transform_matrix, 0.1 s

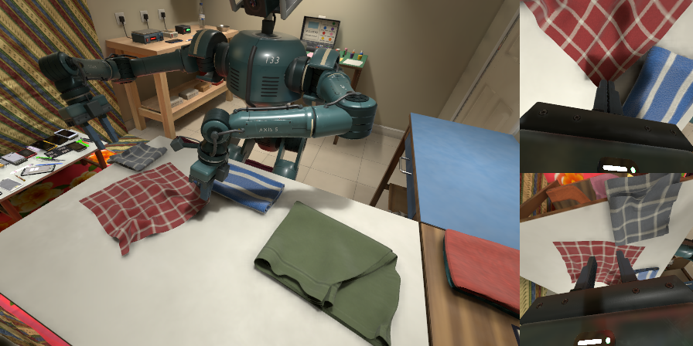R 492 -289 871, 0 37 -93, -100 -1 0, 36. L 497 44 814, 7 -17 -98, -100 -5 -6, 1. Base. Camera 889 336 1275, -73 -27 -62, -40 91 7
right matrix: 0.006 -1.000 -0.005 0.492 -0.928 -0.007 0.374 -0.289 -0.374 0.002 -0.928 0.871; gripper: 0.036
left matrix: 0.040 -0.997 0.068 0.497 -0.984 -0.051 -0.170 0.044 0.173 -0.060 -0.983 0.814; gripper: 0.001
base: 0.000 0.000 0.000

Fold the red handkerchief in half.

right matrix: 0.006 -1.000 -0.005 0.492 -0.928 -0.007 0.373 -0.289 -0.373 0.003 -0.928 0.871
left matrix: 0.048 -0.996 0.072 0.497 -0.983 -0.059 -0.172 0.063 0.175 -0.062 -0.983 0.811; gripper: 0.003
